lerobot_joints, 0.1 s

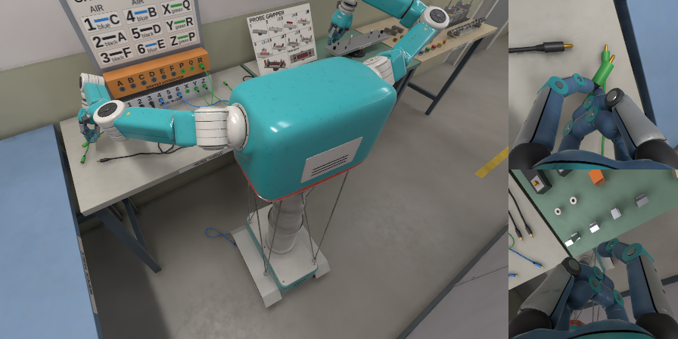R joints 62 95 -36 114 -75 94 19, 401 -404 1118, 19 7 -98, -92 -33 -20, 0, tips 0 18 96, 15 0 123, 0 -16 67, -15 0 123. L joints 57 61 -48 46 -131 102 116, 474 657 914, -30 45 -84, -46 70 54, 0, tips 0 -18 96, 8 0 120, 0 16 68, -6 0 120. Torso joints 447. Base. Camera -424 404 1597, 55 -29 -78, -45 -89 1
{"right_j1.pos": 61.7, "right_j2.pos": 95.0, "right_j3.pos": -35.9, "right_j4.pos": 113.5, "right_j5.pos": -74.6, "right_j6.pos": 93.9, "right_j7.pos": 19.1, "right_grip.pos": 0, "right_thumb_x.pos": 0.0, "right_thumb_y.pos": 17.7, "right_thumb_z.pos": 95.6, "right_index_x.pos": 15.4, "right_index_y.pos": 0.0, "right_index_z.pos": 123.0, "right_middle_x.pos": 0.0, "right_middle_y.pos": -16.1, "right_middle_z.pos": 67.3, "right_ring_x.pos": -15.4, "right_ring_y.pos": 0.0, "right_ring_z.pos": 123.0, "left_j1.pos": 57.2, "left_j2.pos": 60.6, "left_j3.pos": -48.1, "left_j4.pos": 46.4, "left_j5.pos": -130.9, "left_j6.pos": 101.8, "left_j7.pos": 115.5, "left_grip.pos": 0, "left_thumb_x.pos": 0.0, "left_thumb_y.pos": -17.5, "left_thumb_z.pos": 95.6, "left_index_x.pos": 8.2, "left_index_y.pos": 0.0, "left_index_z.pos": 119.9, "left_middle_x.pos": 0.0, "left_middle_y.pos": 16.0, "left_middle_z.pos": 68.0, "left_ring_x.pos": -6.4, "left_ring_y.pos": 0.0, "left_ring_z.pos": 119.8, "t1.pos": 446.9, "forward.pos": 0.0, "left.pos": 0.0, "turn_left.pos": 0.0}

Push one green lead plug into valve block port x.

{"right_j1.pos": 61.7, "right_j2.pos": 95.0, "right_j3.pos": -36.0, "right_j4.pos": 113.5, "right_j5.pos": -74.6, "right_j6.pos": 93.9, "right_j7.pos": 19.1, "right_grip.pos": 0, "right_thumb_x.pos": 0.0, "right_thumb_y.pos": 23.4, "right_thumb_z.pos": 84.5, "right_index_x.pos": 15.3, "right_index_y.pos": 0.0, "right_index_z.pos": 123.0, "right_middle_x.pos": 0.0, "right_middle_y.pos": -16.0, "right_middle_z.pos": 75.4, "right_ring_x.pos": -15.3, "right_ring_y.pos": 0.0, "right_ring_z.pos": 123.0, "left_j1.pos": 58.6, "left_j2.pos": 66.4, "left_j3.pos": -48.9, "left_j4.pos": 60.2, "left_j5.pos": -130.8, "left_j6.pos": 105.4, "left_j7.pos": 110.1, "left_grip.pos": 0, "left_thumb_x.pos": 0.0, "left_thumb_y.pos": -23.8, "left_thumb_z.pos": 84.8, "left_index_x.pos": -5.3, "left_index_y.pos": 0.0, "left_index_z.pos": 111.4, "left_middle_x.pos": 0.0, "left_middle_y.pos": 16.6, "left_middle_z.pos": 75.9, "left_ring_x.pos": 7.4, "left_ring_y.pos": 0.0, "left_ring_z.pos": 111.4, "t1.pos": 446.9, "forward.pos": 0.0, "left.pos": 0.0, "turn_left.pos": 0.0}
